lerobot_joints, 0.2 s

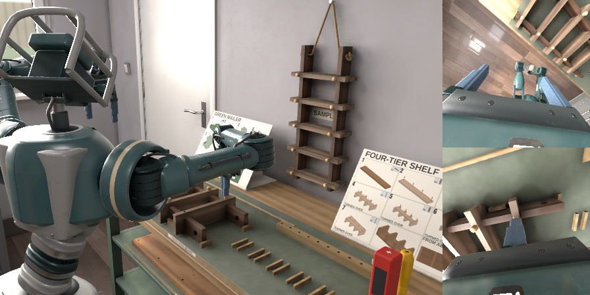R joints 95 33 -99 82 -86 84 72, 534 -173 111, 1 0 -100, -40 -92 0, 0. L joints 148 46 -124 98 -52 97 -138, 406 255 357, 0 0 -100, 0 -100 0, 110. Torso joints 351. Base. Camera -584 -759 643, 84 46 -28, 48 -88 0
{"right_j1.pos": 94.5, "right_j2.pos": 33.1, "right_j3.pos": -98.6, "right_j4.pos": 81.9, "right_j5.pos": -86.0, "right_j6.pos": 84.2, "right_j7.pos": 71.9, "right_grip.pos": 0, "left_j1.pos": 148.3, "left_j2.pos": 46.2, "left_j3.pos": -124.1, "left_j4.pos": 98.0, "left_j5.pos": -51.8, "left_j6.pos": 97.5, "left_j7.pos": -137.7, "left_grip.pos": 100, "t1.pos": 350.8, "forward.pos": 0.0, "left.pos": 0.0, "turn_left.pos": 0.0}

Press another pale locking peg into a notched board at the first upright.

{"right_j1.pos": 93.4, "right_j2.pos": 32.9, "right_j3.pos": -99.1, "right_j4.pos": 81.4, "right_j5.pos": -86.4, "right_j6.pos": 83.4, "right_j7.pos": 71.6, "right_grip.pos": 0, "left_j1.pos": 148.0, "left_j2.pos": 45.9, "left_j3.pos": -124.1, "left_j4.pos": 97.4, "left_j5.pos": -51.8, "left_j6.pos": 97.5, "left_j7.pos": -137.9, "left_grip.pos": 100, "t1.pos": 349.9, "forward.pos": 0.2, "left.pos": 0.2, "turn_left.pos": 0.0}
